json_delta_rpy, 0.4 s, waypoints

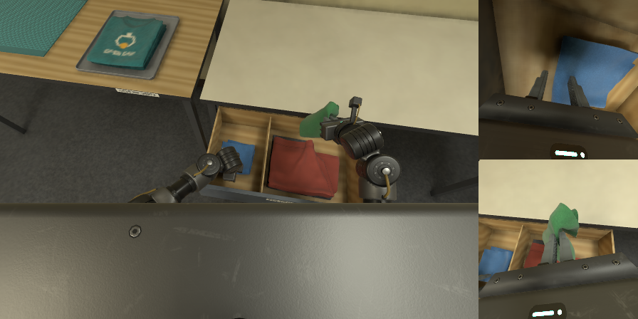R 521 -307 277, 77 0 -64, 11 -98 13, 7. L 425 27 32, 18 -3 -98, 97 -16 18, 40. Base. Head 0 66. Camera 110 0 867, 41 0 -91, 0 -100 0

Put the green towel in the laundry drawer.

{"right": {"position": {"x": -0.1, "y": -0.1, "z": 0.1}, "rotation": {"roll": -0.1, "pitch": 0.0, "yaw": 0.1}, "grip": 0.04}, "left": {"position": {"x": -7.9, "y": 2.0, "z": 32.0}, "rotation": {"roll": 0.3, "pitch": 1.4, "yaw": -0.1}}, "head": {"pan": 0.1, "tilt": -0.1}}
